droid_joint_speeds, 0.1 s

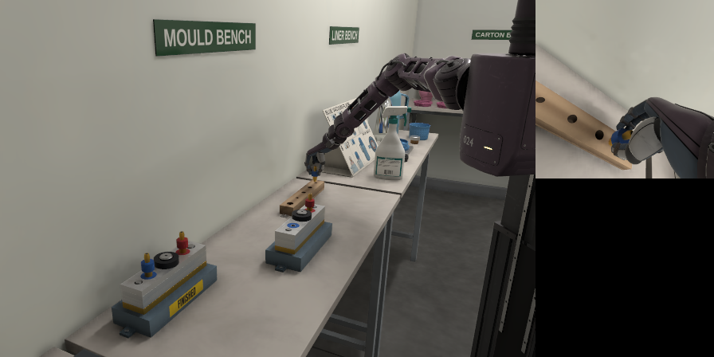R joints 56 98 -111 71 85 -6 39, 246 -678 86, 0 0 -100, 68 -73 0, 18, tips 12 23 104, 20 53 105, 5 55 105, -8 33 50, -18 33 45. Torso joints 760. Base. Camera 703 755 559, -19 -93 -32, -98 19 0

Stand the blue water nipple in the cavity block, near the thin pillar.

[-0.03, 0.18, 0.23, 0.50, 0.12, -0.01, -0.72, 0.96, 0.000, 0.000, 0.000, 0.000, 0.000, 0.000, 0.000, 0.000, 0.000, 0.000, 0.000, 0.000, 0.000, 0.000, 0.000, 0.000, 0.000, 0.000, 0.00]
